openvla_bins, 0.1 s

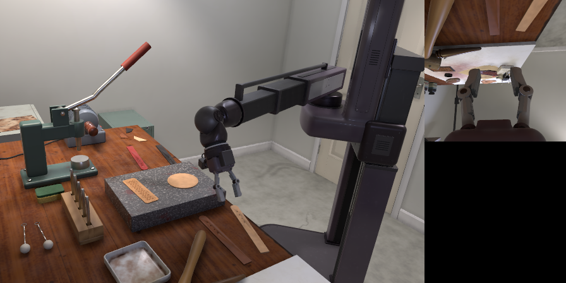R 43 133 873, 26 96 -13, 83 -16 53, 38. Camera 589, 7 -92 -38

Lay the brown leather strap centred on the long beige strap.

127 135 131 128 128 128 138
